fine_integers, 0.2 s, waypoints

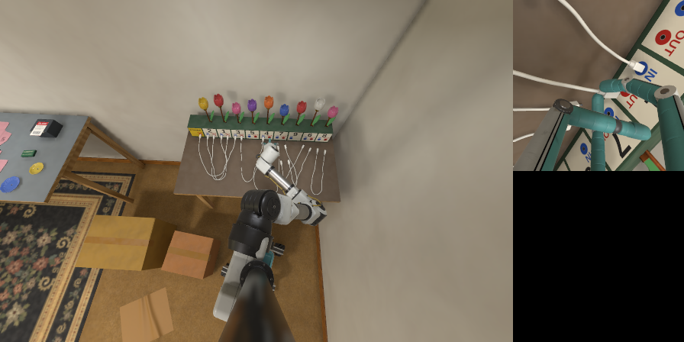R 110 -724 904, 16 -62 -77, 19 -74 64, 35, tips 0 54 154, 9 3 198, -8 4 198. Base. Head -72 66. Camera -12 -66 1991, 13 -38 -91, -95 -31 0
11050,-72411,90444,24294,3082,1053,3521,0,5367,15449,853,324,19841,-838,386,19838,0,0,0,-12604,11510

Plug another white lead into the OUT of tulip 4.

11770,-75198,89013,24262,3106,1087,2064,0,5286,15399,-257,104,19457,249,202,19459,-5,-5,-3,-12607,11510
